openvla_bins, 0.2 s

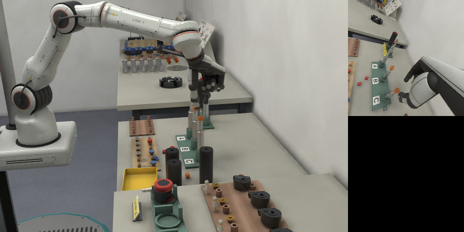R 100 -53 1426, 3 94 35, 56 -30 77, 23, tips 21 36 176, 22 98 178, 9 63 103, -14 58 93, -31 57 83. Base. Camera 701, -3 -94 -35

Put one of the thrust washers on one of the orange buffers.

128 128 128 128 128 128 64 128 117 130 128 140 130 128 128 128 128 128 128 128 128 128 128 128 128
